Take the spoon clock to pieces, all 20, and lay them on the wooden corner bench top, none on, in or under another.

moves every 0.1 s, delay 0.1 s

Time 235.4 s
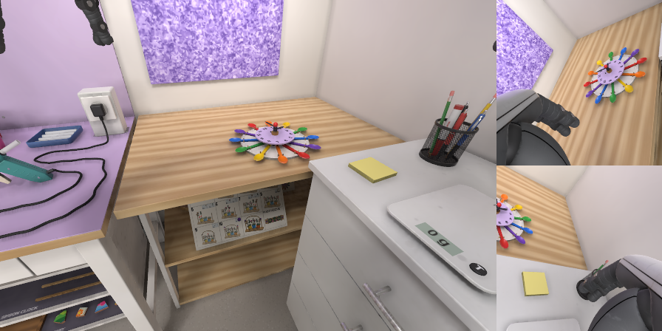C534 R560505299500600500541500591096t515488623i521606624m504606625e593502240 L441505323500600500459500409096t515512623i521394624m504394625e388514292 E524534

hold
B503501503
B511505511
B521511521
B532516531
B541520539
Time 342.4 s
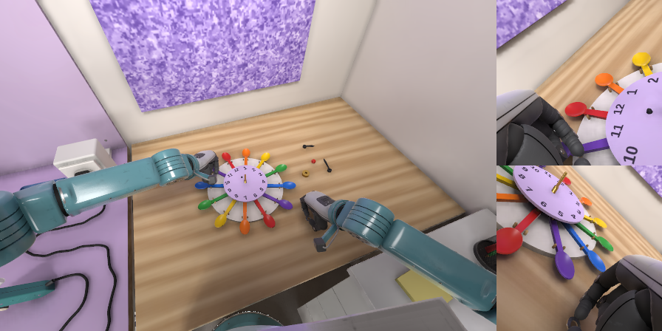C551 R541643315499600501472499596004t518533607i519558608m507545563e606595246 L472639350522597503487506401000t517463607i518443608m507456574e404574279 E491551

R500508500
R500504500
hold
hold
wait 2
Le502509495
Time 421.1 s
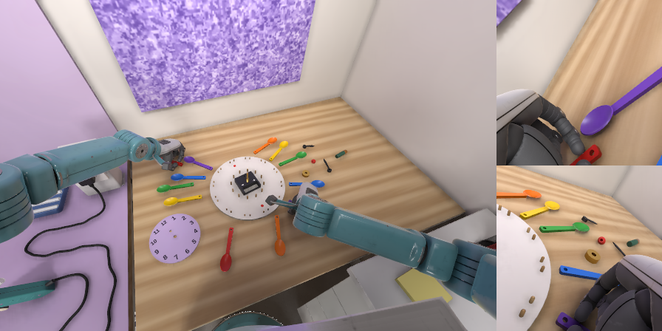C551 R533646328483597515555497583003t518533606i519557608m506545564e594597269 L436646369501600502469503405003t518467606i520443608m506455563e407565285 E491551

R500480500t499489502i498513500m500500506 L500479500t499510501i498488500m500501506
R500476500t498488502i498514500m500500506 L500473499t498512500i497486499m500500507
R499470500500498499500t499493501m500500505e502492512 L502466495500502500500i498491500m500500506e483475498
R497464500499493497500t499497499m500499504 L504460489500505500500m500500505
R495459501498488494500 L507458482500508500500t500501500
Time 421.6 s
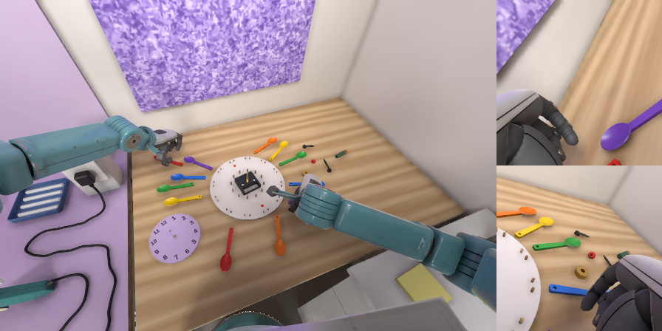C551 R533634328483597515554497584024t517519608i516573608m506544571e595595271 L437633368501600503468503405023t516480607i517427607m506456570e401556284 E491551

R493457501497483492500m500500502 L510458475500510499500m500500502
R491456501497480491500 L512458471500512499500
R491455501497478490500e497478527 L512459469500514500500e478475484
R491460500498479490500e496478525 L511464472500513500500
R493470500499484492500e496483519 L509472478500510499500
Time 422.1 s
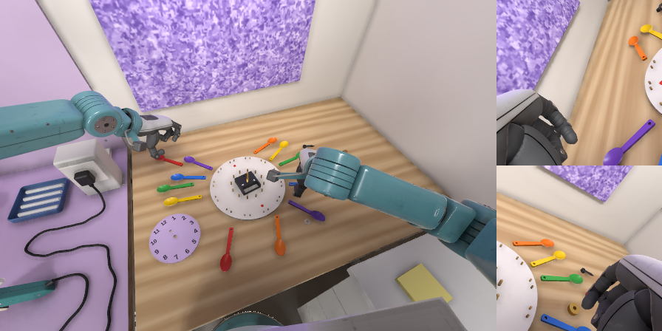C551 R530612328493600507525495597025t516519606i516575608m506544574e594586283 L441611356501600504451504413024t516481607i517426608m506456574e387543277 E491551

R496482500499490496500 L506482486500506499500
hold
R500498501500499499500 L501498499
hold
R499500500500500500500
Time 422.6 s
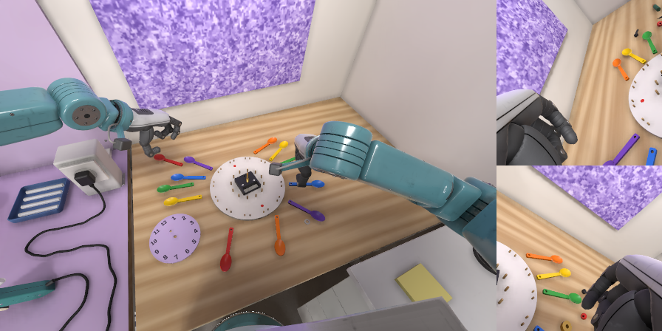C551 R528603328500600505509495600025t516519606i516575608m506544574e593581289 L444603349502600504443505418024t517481607i517426608m506456574e384539274 E491551

hold
hold
hold
hold
hold
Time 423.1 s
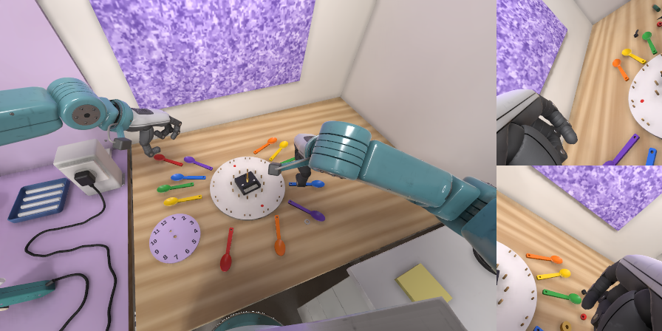C551 R528603328501600505509495600025t516519606i516575608m506544574e593581289 L444603349503600504443505418024t517481607i517426608m506456574e384539274 E491551

hold
hold
hold
hold
hold
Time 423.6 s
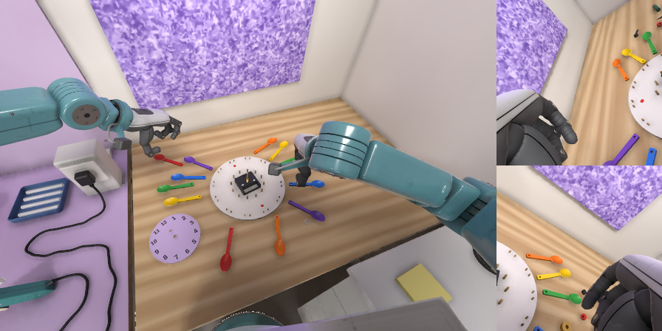C551 R528603328500600505509495600025t516519606i516575608m506544574e593581289 L444603349503600504443505418024t517481607i517426608m506456574e384539274 E491551

done
